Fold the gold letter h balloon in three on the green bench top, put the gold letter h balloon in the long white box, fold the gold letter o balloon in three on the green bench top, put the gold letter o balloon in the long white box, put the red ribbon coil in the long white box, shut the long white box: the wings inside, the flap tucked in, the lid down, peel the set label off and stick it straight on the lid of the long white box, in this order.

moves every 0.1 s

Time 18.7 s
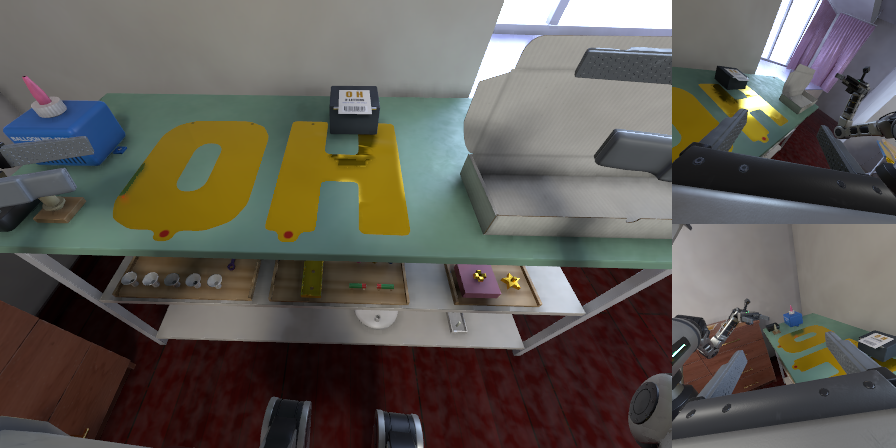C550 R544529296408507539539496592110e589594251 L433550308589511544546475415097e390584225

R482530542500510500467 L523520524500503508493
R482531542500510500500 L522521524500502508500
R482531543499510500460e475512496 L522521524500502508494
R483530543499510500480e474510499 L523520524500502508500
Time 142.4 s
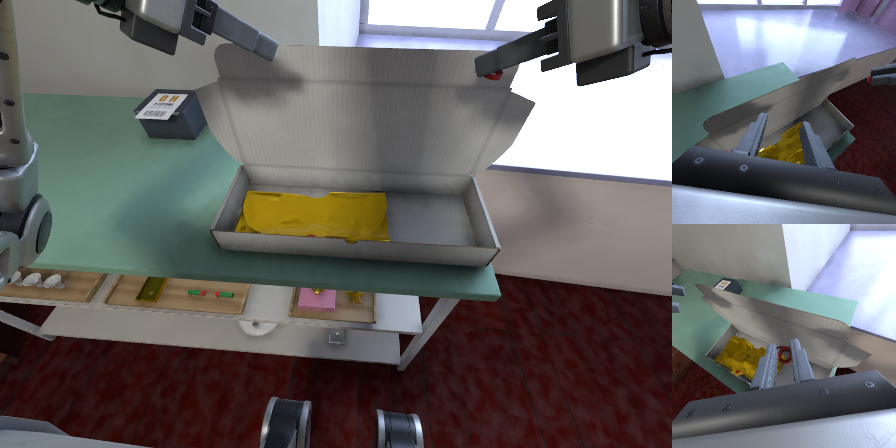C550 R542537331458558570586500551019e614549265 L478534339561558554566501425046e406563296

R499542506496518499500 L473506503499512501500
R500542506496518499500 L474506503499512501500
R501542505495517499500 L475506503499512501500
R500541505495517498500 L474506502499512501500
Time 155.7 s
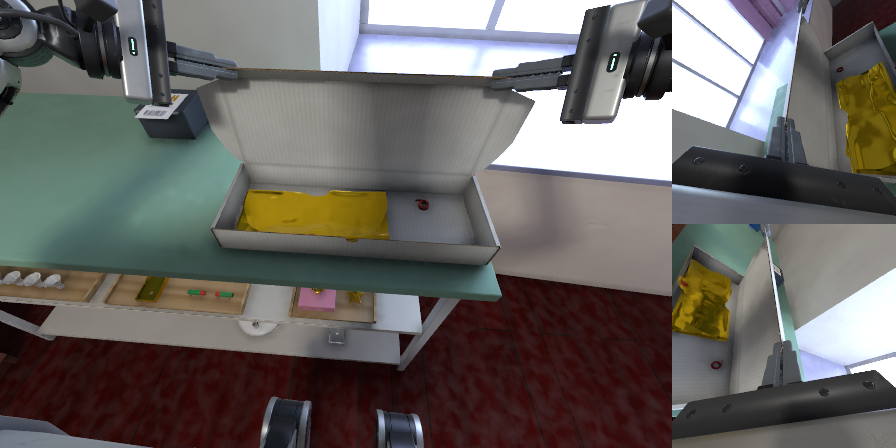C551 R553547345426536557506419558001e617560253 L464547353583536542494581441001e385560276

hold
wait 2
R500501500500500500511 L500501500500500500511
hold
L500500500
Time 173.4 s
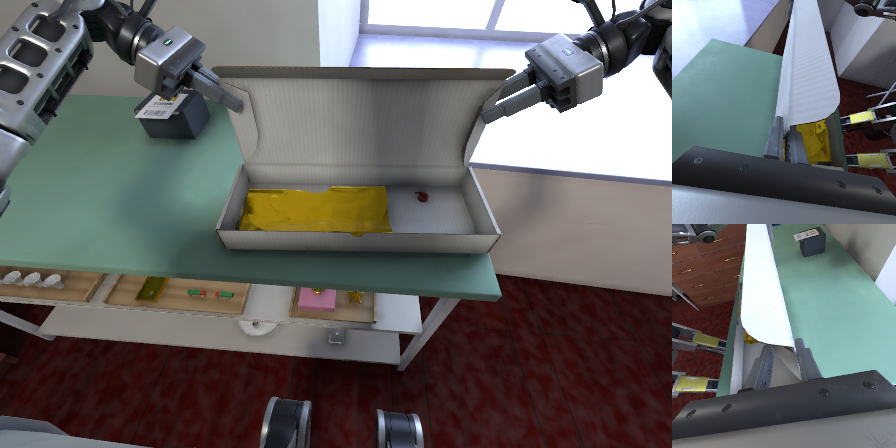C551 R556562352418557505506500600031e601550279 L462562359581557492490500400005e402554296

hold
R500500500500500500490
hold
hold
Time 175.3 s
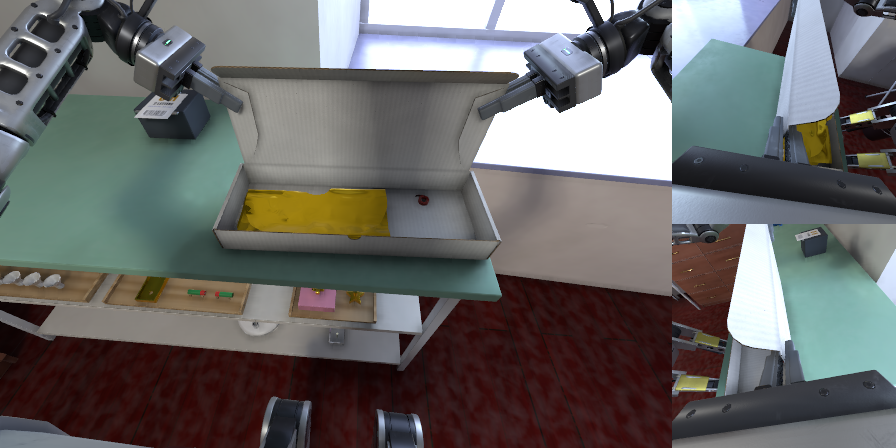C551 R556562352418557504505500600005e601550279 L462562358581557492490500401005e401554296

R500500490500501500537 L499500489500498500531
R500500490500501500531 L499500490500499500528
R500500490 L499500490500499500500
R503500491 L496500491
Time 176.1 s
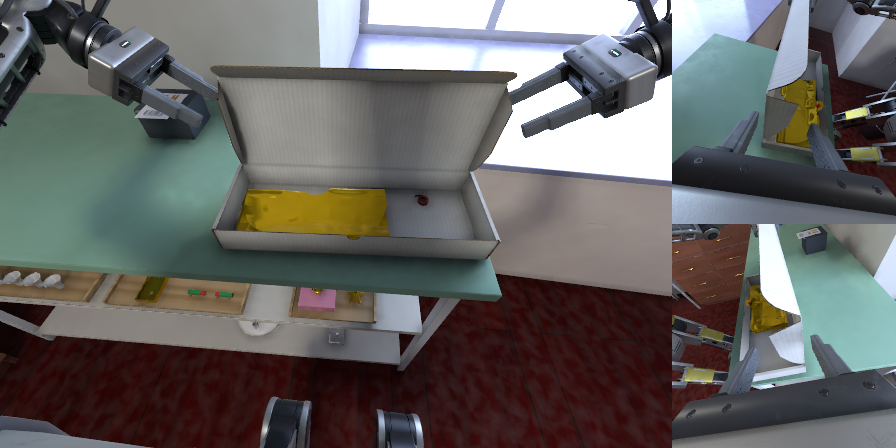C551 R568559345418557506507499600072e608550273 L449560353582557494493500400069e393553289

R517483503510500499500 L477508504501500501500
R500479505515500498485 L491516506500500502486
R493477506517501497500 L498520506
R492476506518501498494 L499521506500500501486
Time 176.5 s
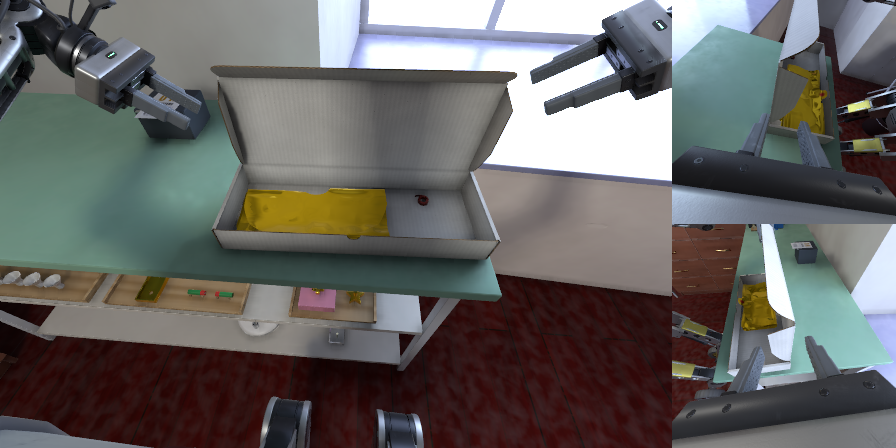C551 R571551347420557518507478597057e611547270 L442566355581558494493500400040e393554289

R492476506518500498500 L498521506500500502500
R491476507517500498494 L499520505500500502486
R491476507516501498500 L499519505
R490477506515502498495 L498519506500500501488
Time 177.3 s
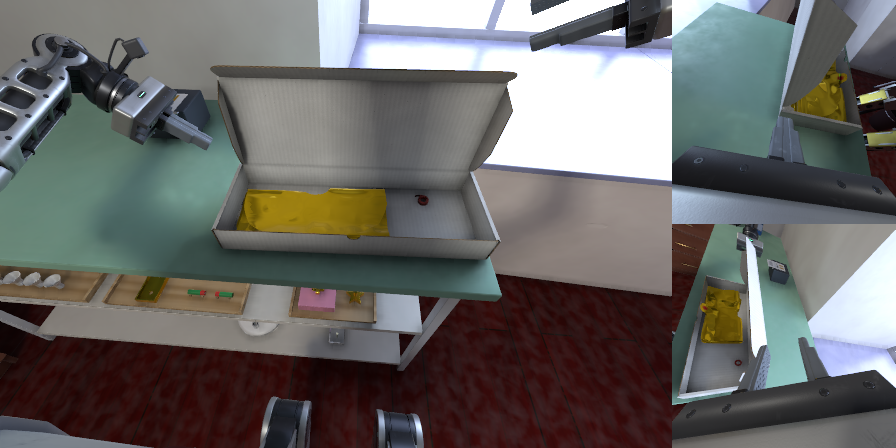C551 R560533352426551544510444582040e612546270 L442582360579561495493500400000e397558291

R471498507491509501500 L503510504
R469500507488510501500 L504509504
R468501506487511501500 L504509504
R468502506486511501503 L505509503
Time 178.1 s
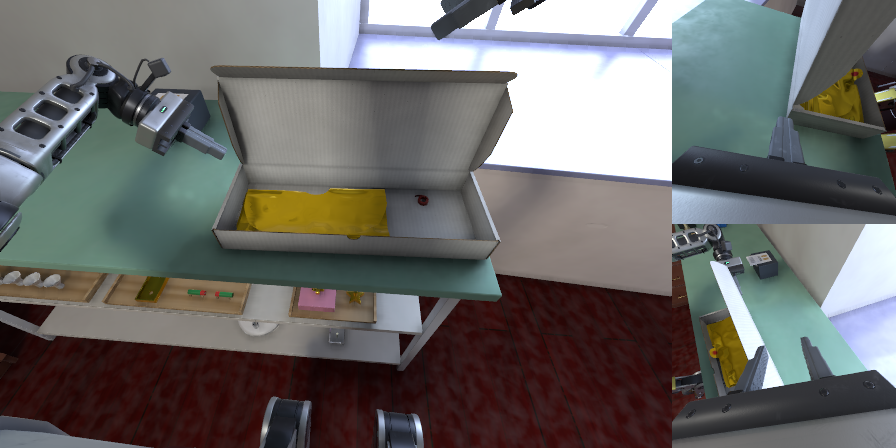C551 R532533359439567543539479589046e598537284 L446590363579562495494500400000e401560294

R466502505487510501500 L505508503
R464503505489509501500 L505508503
R462503504491508501500 L507507502
R459503503493506501500 L508506501
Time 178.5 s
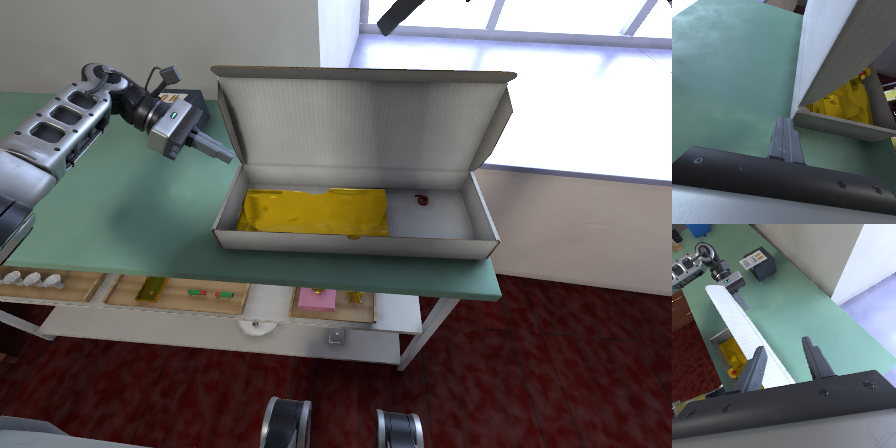C551 R518534361443572539551494586049e586532292 L448593364579562495494500400000e403561295

R455504502495504501500 L508505501
R452504502497502500500 L509504500
R450505501 L510504499
R449505501 L511503499
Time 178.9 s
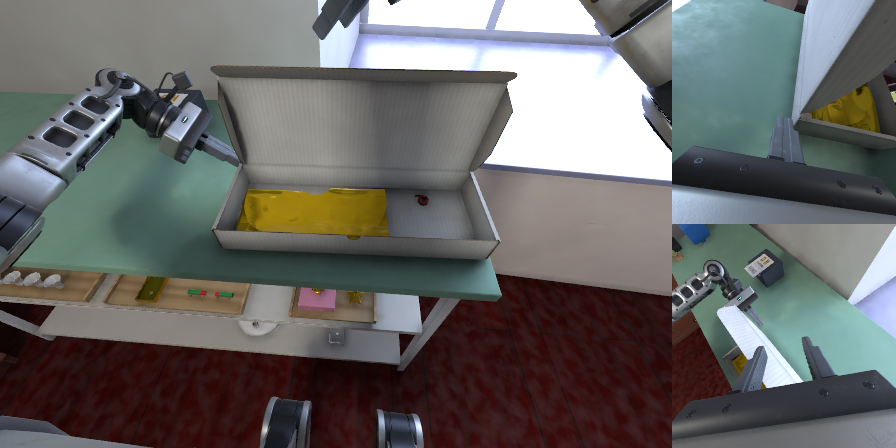C551 R495536362445575537555500583049e571529297 L452595364579562495494500400000e404562295

R449505500 L511503499
R449506499 L511503499
R450509497 L510503497
R455510496 L507502495
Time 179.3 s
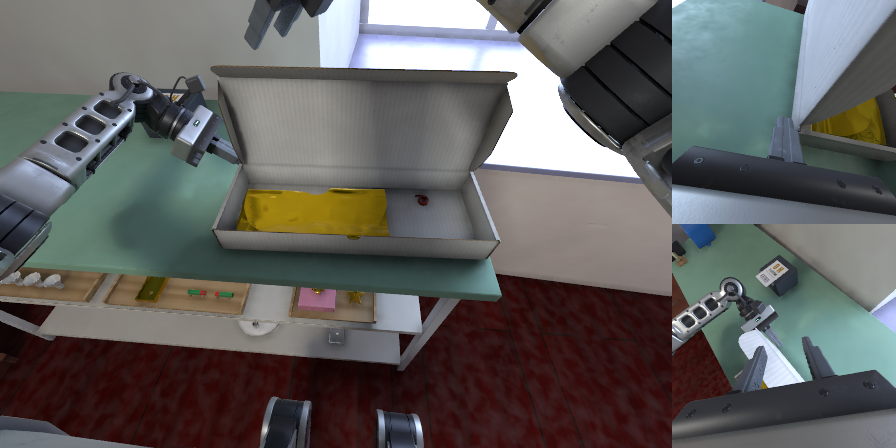C551 R472540362445575537555500583049e553527299 L457597363579562495494500400000e405564294

R473507496 L503501496
R491502499
R500500500
hold
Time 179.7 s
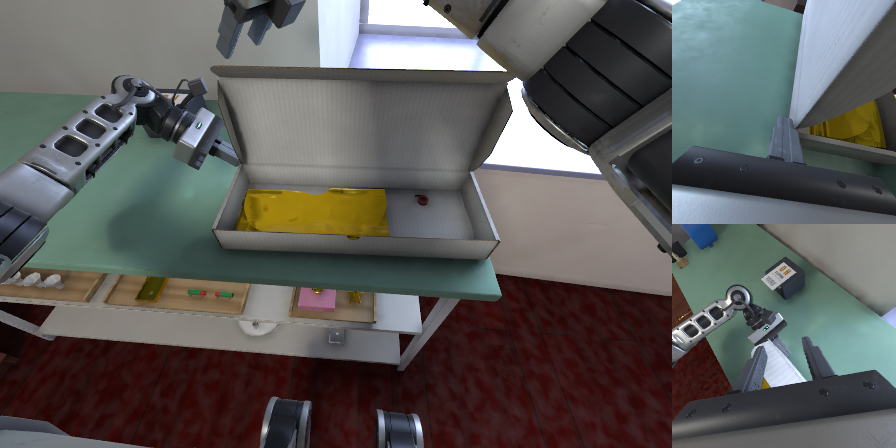C551 R465541361445575537555500583049e548527299 L458597362579562495494500400000e404565293

hold
R499509488
R497518475
R497521471
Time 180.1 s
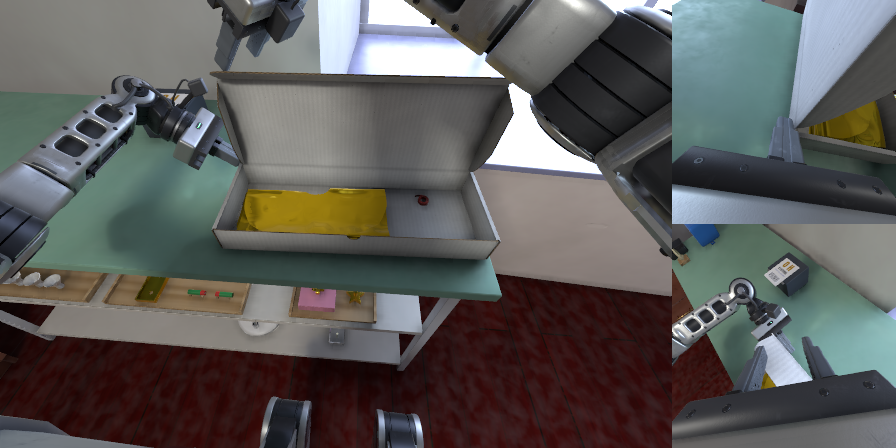C551 R464545356444574537555500583049e552530299 L458597362579562495494500400000e404565294

R496523473500500500494
R494524477504496499500 L500500500
R494522480508492498494
R495521481510490497500
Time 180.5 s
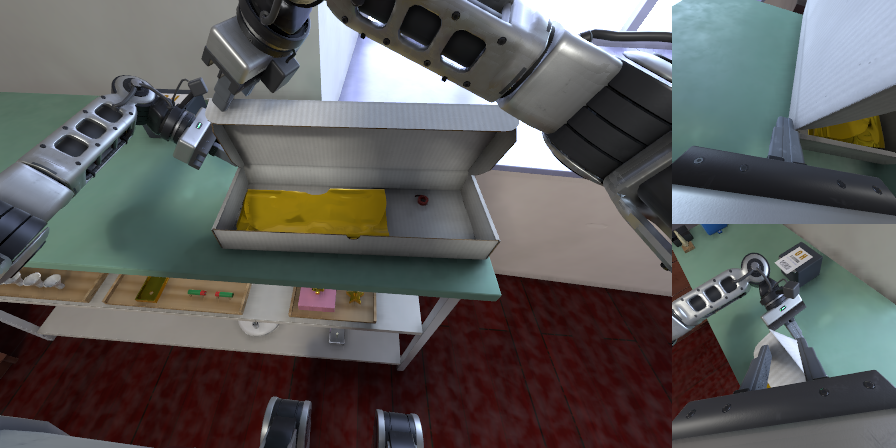C550 R462553345442572539551494586037e558536299 L458597362579562495494500400000e404565294

R494520480511489497497
R495519480512488497500
R496520481513488496500
R497522484514489496500
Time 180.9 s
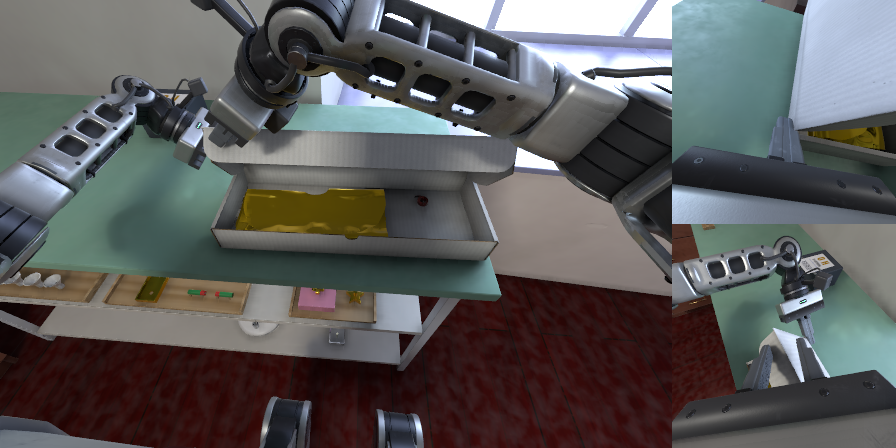C550 R460560335438567541534476591034e563541298 L458597362579562495494500400000e404565294

R497523485514489496500
R498524487514490496500
R498524489514490496497
R499524491514490496497
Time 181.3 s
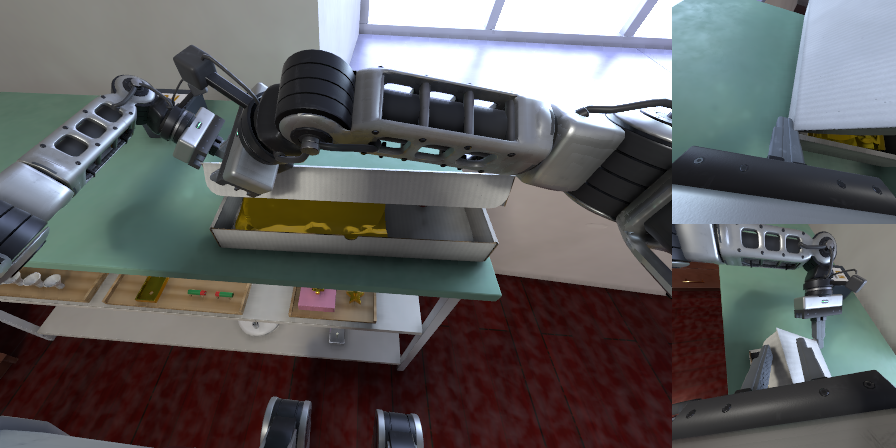C550 R458569327434561543517456588032e566546297 L458597363579562495494500400000e404565294

R499525493514491496500
R500528495511494497500
R500529497507497498497
R501527498503499498500
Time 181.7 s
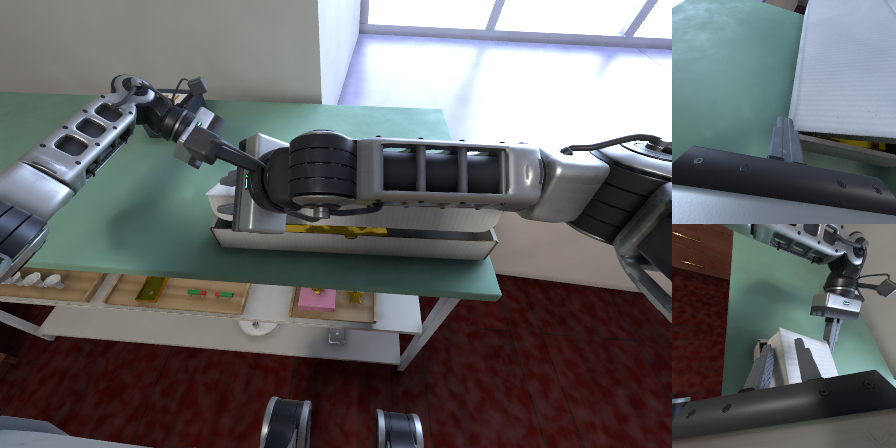C550 R458578323431557544506444583030e568553295 L458597363579562496494500400000e404565294

R501523499
R501514502
R501505504
R501502504501501499497
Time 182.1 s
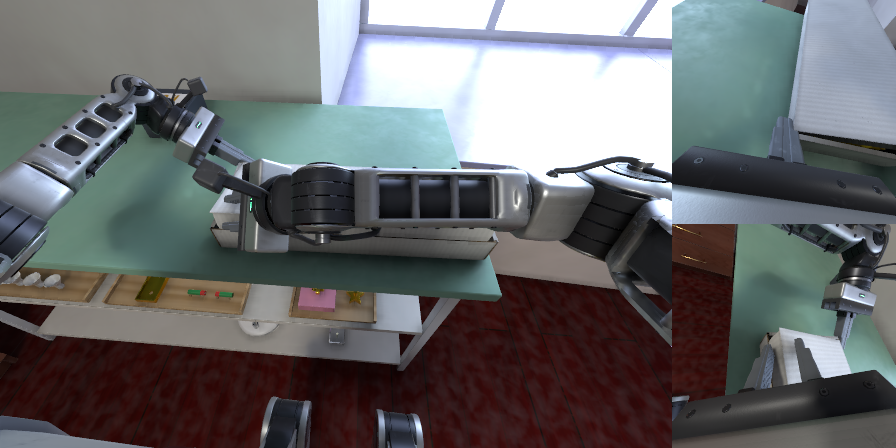C551 R458586321431557544505443582030e568557294 L458597363579562495494500400000e404565294

R501502504501501499496
R501501505501501499509
hold
hold
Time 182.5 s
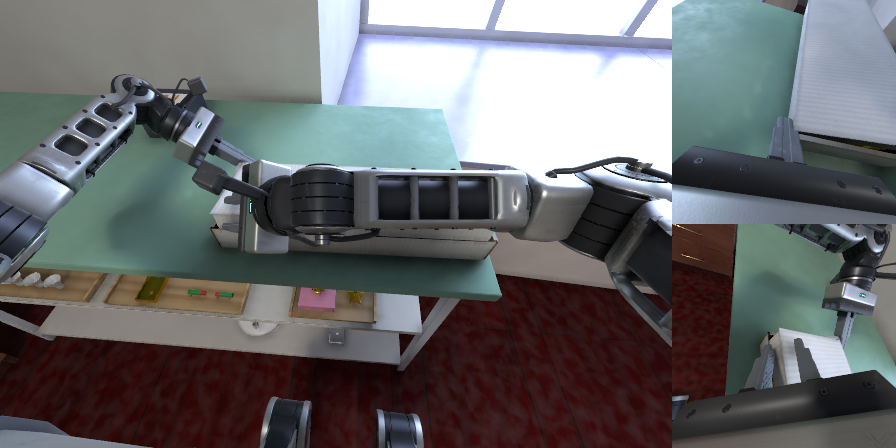C551 R458586321431558544505443582029e568557294 L458597363579562495494500400000e404565294

R501503502501501500514
R501505498501501500529
R500505494
R500506494
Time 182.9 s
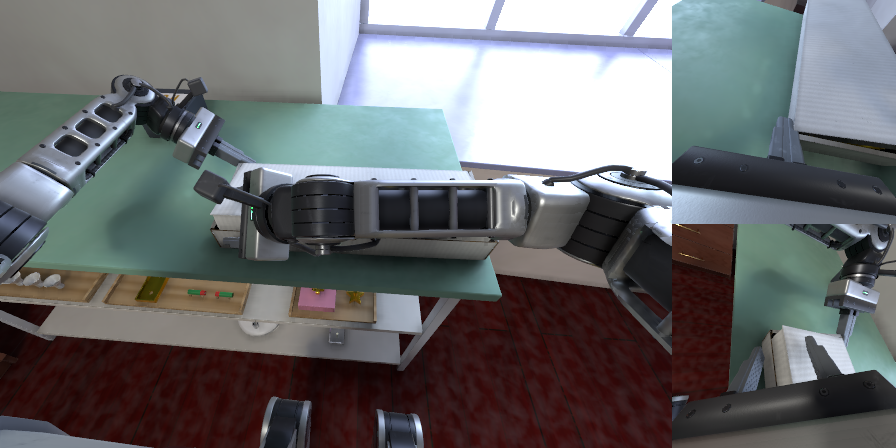C551 R458588320432557545506442581058e568559293 L458597362579562495494500400000e404565294

R499511496
R500516498
R500520499
R500518500
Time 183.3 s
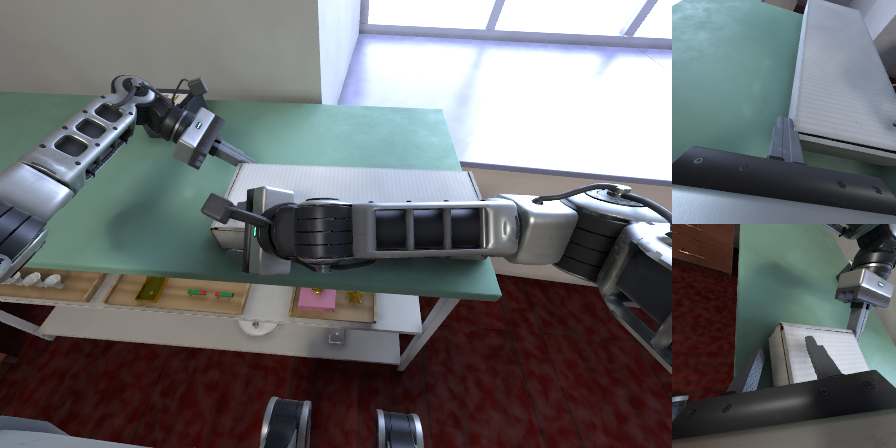C551 R458595318431557546506442581058e568563291 L458597362579562495494500400000e404565294

R500511500
hold
hold
hold
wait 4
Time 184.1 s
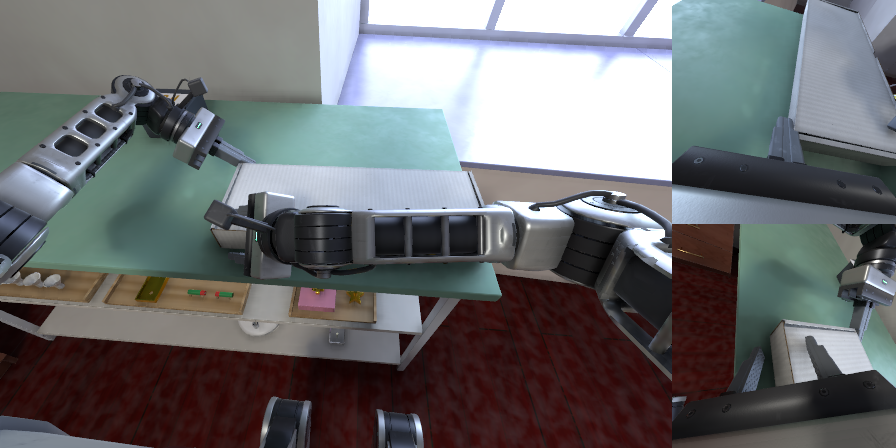C550 R458596318431556546506441581058e568565291 L458597362579562495494500400000e404565294

R511484497e509483505 L487493502
R521466495498501499497e520474506 L475485503
R526460496498503501500e524477502 L477482502500498500500
R530468499497505503497 L487485499500495500510
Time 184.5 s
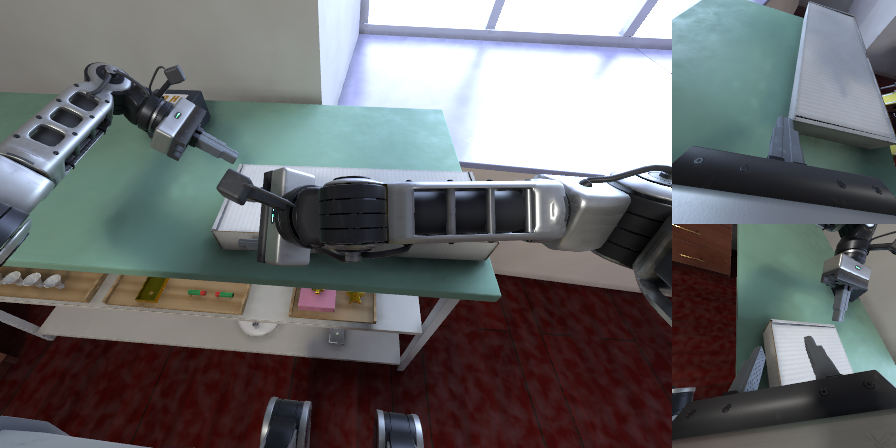C550 R465585316432557546508443582055e575558292 L450592363579562496495500400000e402562293

R535479505496508504500 L499487496500491500507
R539487509494511506496 L509489493500488499506
R540493510493514507500 L515490490501487499500
R541495512493515507496 L517490490501486499503
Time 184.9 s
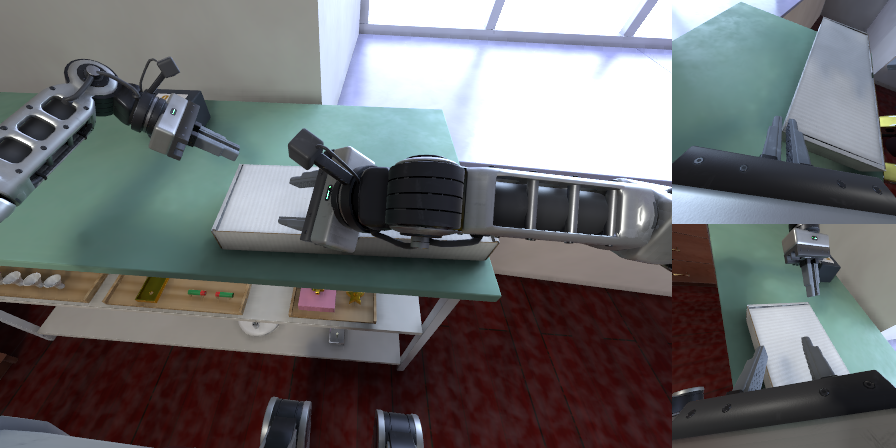C551 R484578320436555554529453583044e589557286 L454587359578561512514501401010e394563285

R542496512493514507500e532500479 L518490489500486499500
R542496512493514508497e532498477 L518490489500486499504
R542496512494515508500e529498476 L517490489500486499500
R542496512493515507496 L517490490500486499503
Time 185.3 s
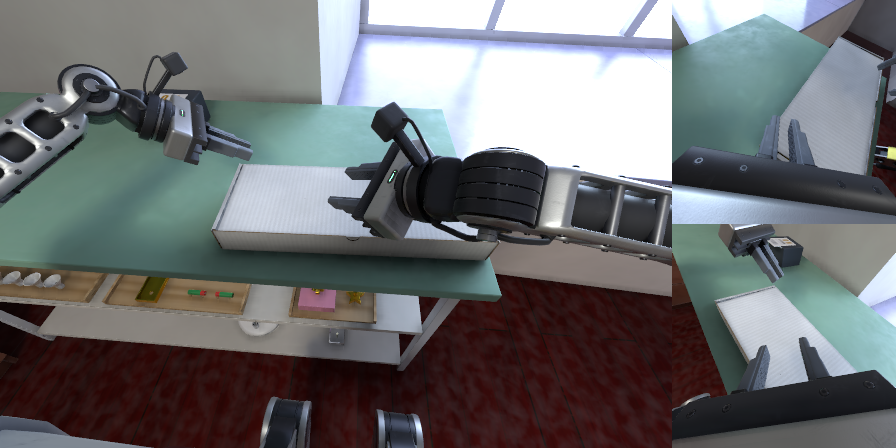C551 R503576325443554562552466578037e603556275 L462582355574560529536501407017e387562277

R542496512493514507500 L517491490500487499500
R542496512493514507496 L517491489501487499503
R542497511493514507500 L517491488500486499500
R542497511493514507496 L517490489500486499503
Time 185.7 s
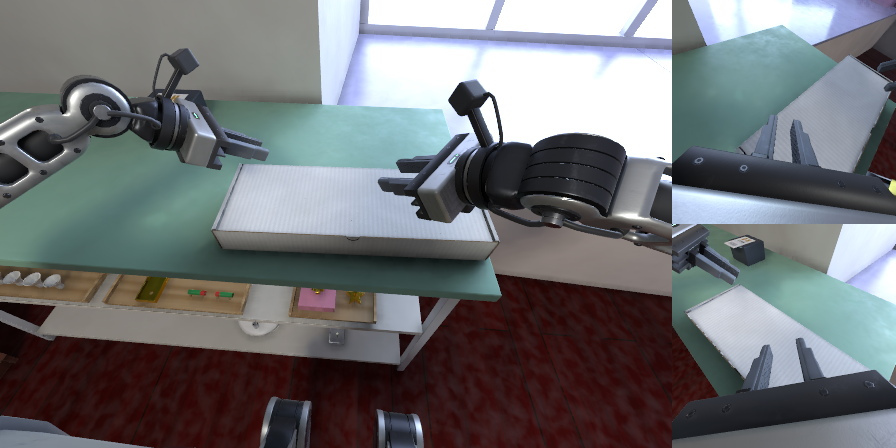C551 R520574329449555567569479569033e613554264 L468578350569559542552501415020e383560274

R542497511493515507500 L517490489500486499500
R543497511493515507496e516487477 L516490489500486498503
R543496512494514508500 L516490489500486499500
R540496511494513507500 L515491490500487499500
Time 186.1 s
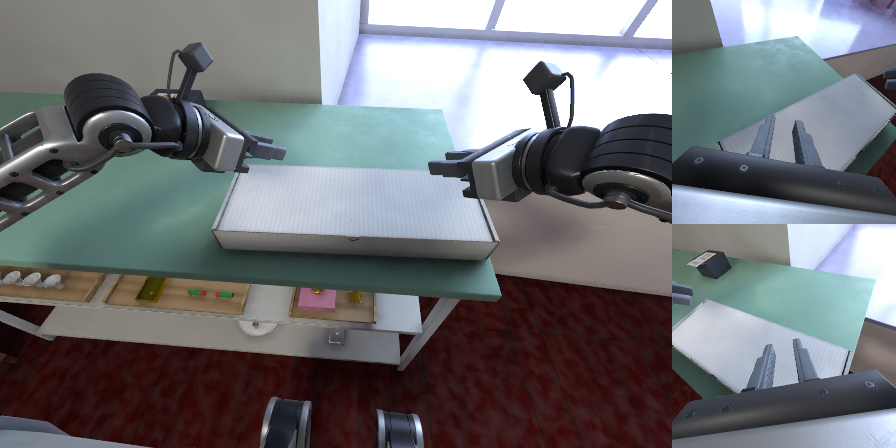C551 R542573334459557572586497551025e621549253 L477573344558558558571500429026e385561276

R524498506496508504500 L509494495500491499500
R507500502
L500500500
hold
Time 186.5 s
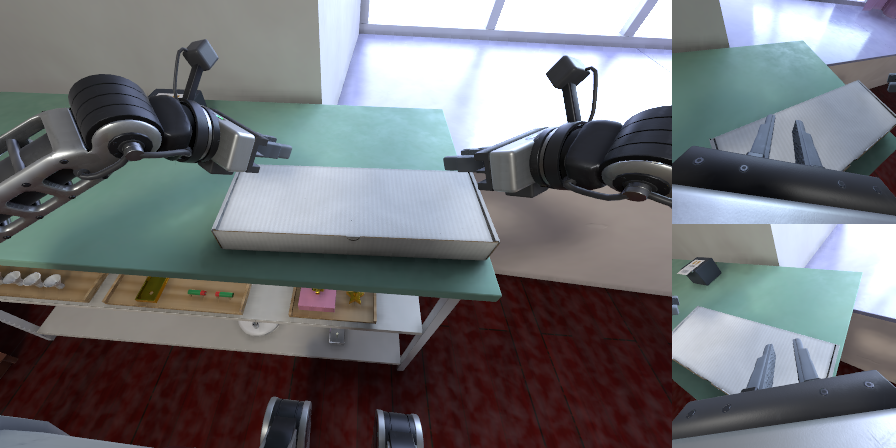C551 R545572335461557572588500547025e622548250 L478572344555558561574500433026e387563278

L497500501501501501500
L483500508505503505500
L468500515510506508500
L461500517511507510500
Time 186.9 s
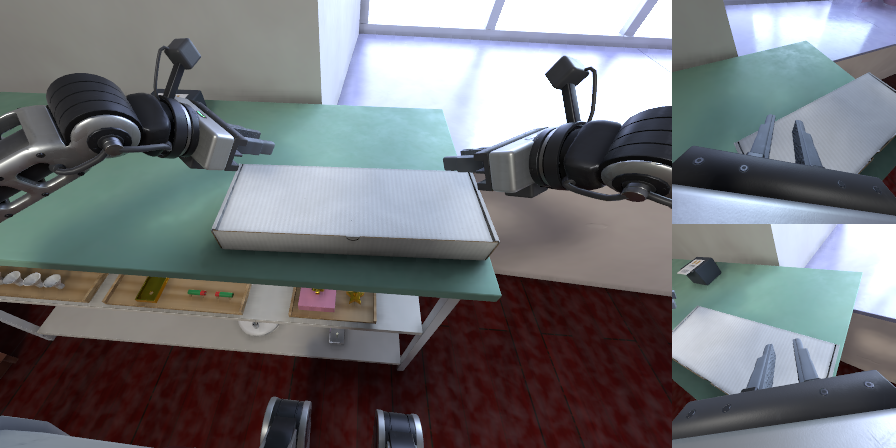C551 R545572335461557572588500547025e622548250 L468572348554556563570513429026e383559274

L459500518511507511500
L460499519512507511500
L461499518512507510500
L461500518512507510500
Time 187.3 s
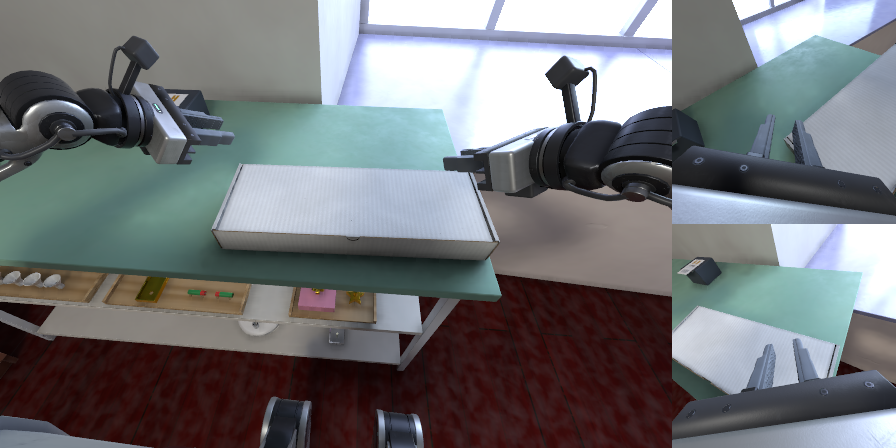C551 R545572335461557572588500547025e622548250 L451572356552552567558536427026e376551266

L460500518512507511500
L460500518511507511500
L461499518511507511500
L461499518512507511500
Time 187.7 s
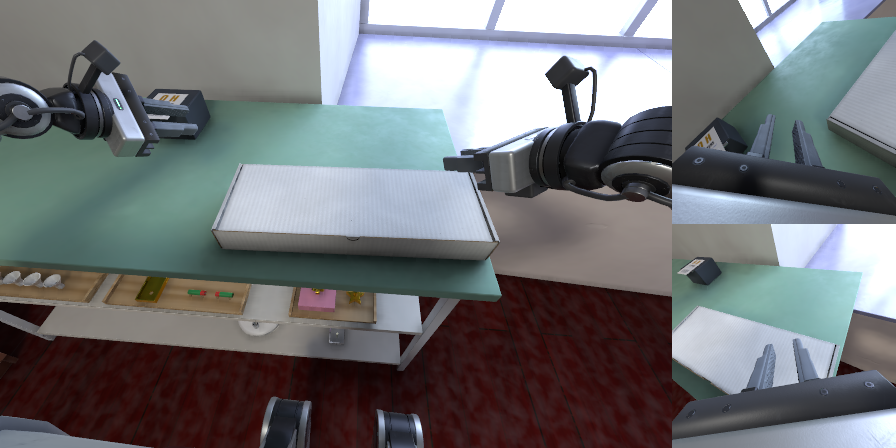C551 R545572335461557572588500547025e622548250 L433572365551548571543557430026e373546261

L461500517512507511500
L461500517512507511500
L461499518512507511500
L462499518512507511500
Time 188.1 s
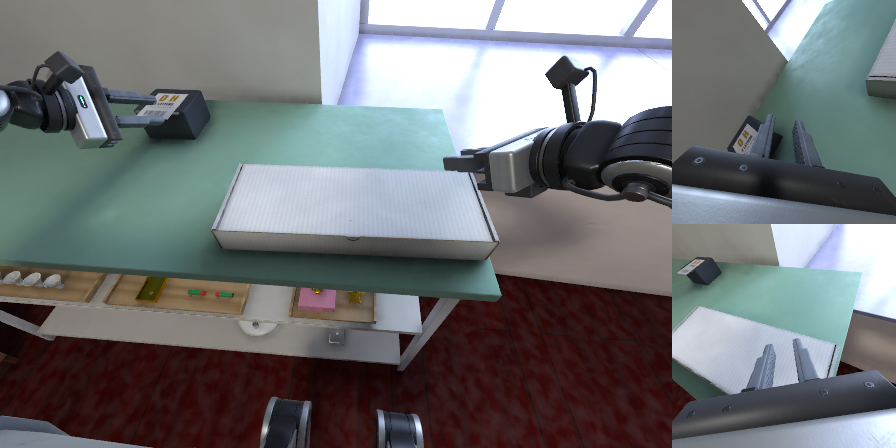C551 R545572335461557572588500547025e622548250 L416571373552543574525575439026e374548261

L462500517512507512500
L462500517512507512500
L461499518512507511500
L461499518512507511500
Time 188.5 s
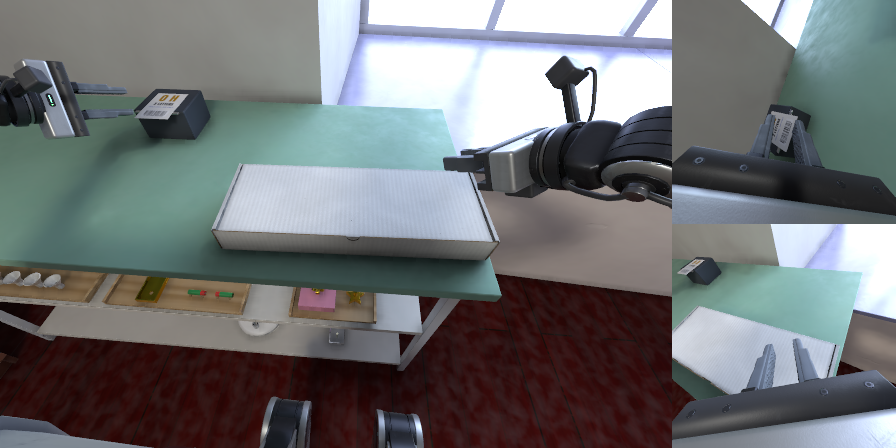C551 R545572335461557572588500547025e622548250 L401571380553539576508586450026e378555267

L464500517511506510500
L478500510506504507500
L493500503502501503500
hold
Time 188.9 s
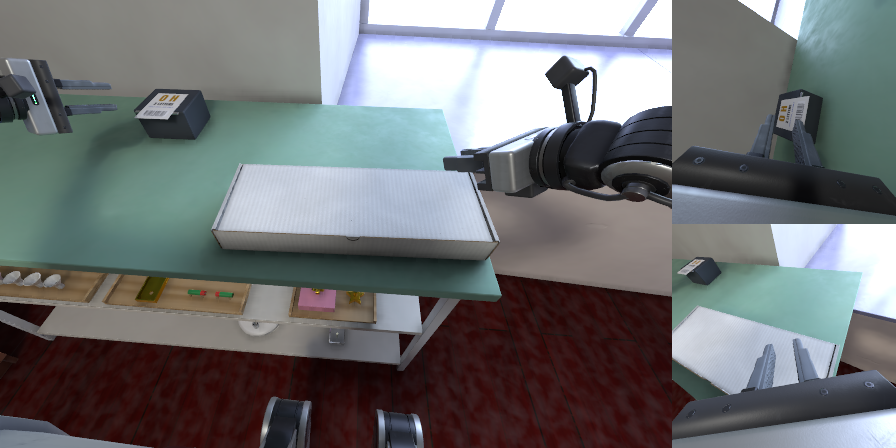C551 R545572335461557572588500547025e622548250 L391571385554536576496591460026e382557274

hold
L502519504504499500500
L506536509508499499500
L510537516508500499500
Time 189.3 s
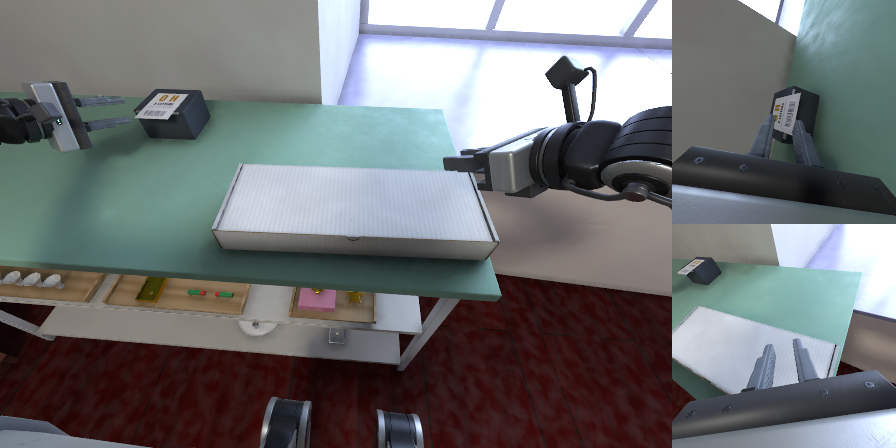C551 R545572335461557572588500547025e622548250 L393581387554530579497594466026e385562275

L512527520506500500500
L513515520503500500500
L511506517
L506501510
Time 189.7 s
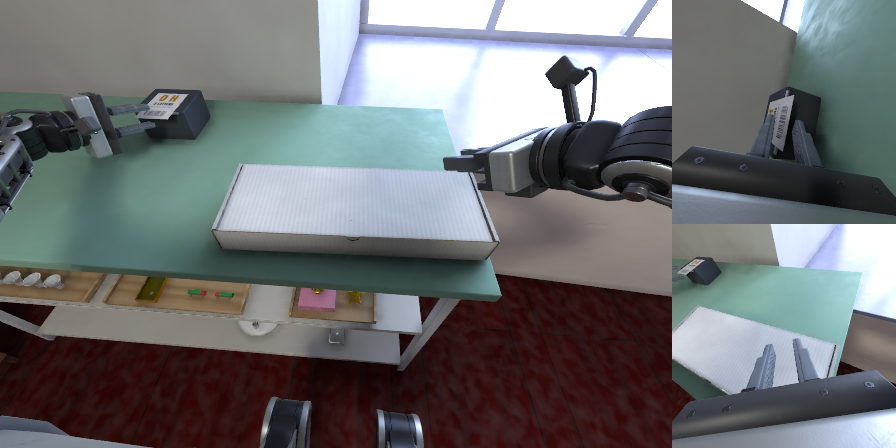C551 R545572335461557572588500547025e622548250 L398586395554526580498596471026e394565284

hold
hold
L500500500500500500492
hold
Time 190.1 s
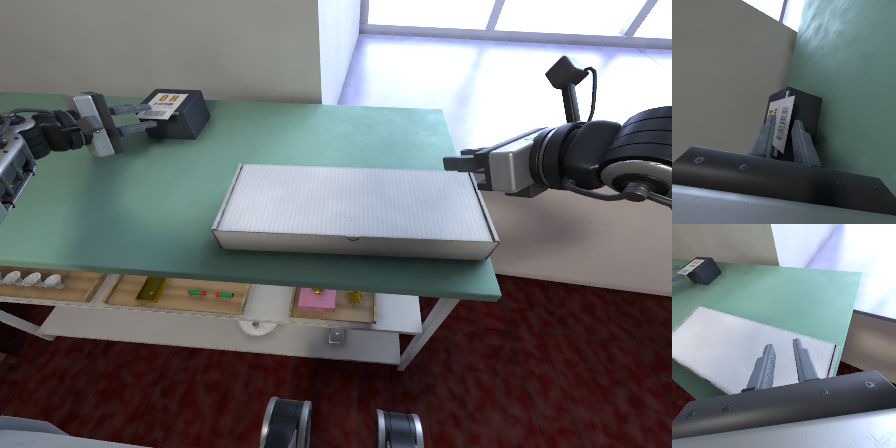C551 R545572335461557572588500547025e622548250 L398586396554526580497596470018e394565285

hold
hold
L500500500500500500492
hold
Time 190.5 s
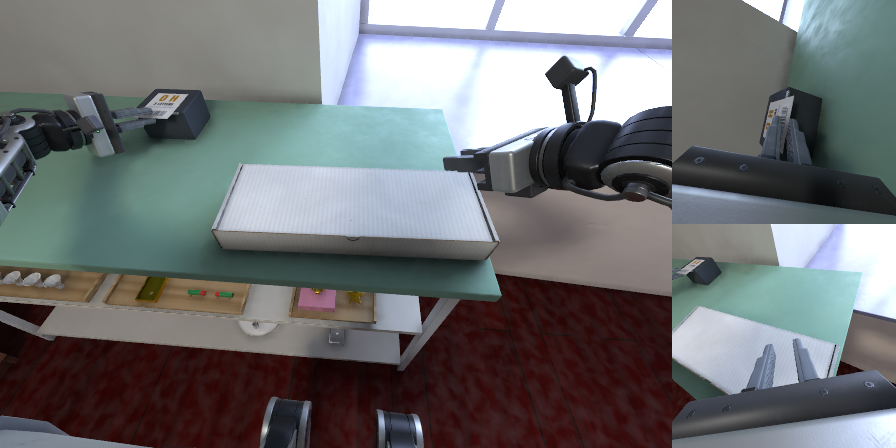C551 R545572335461557572588500547025e622548250 L398586396554526580497596471010e394565285

L500500500500500500490
hold
hold
hold
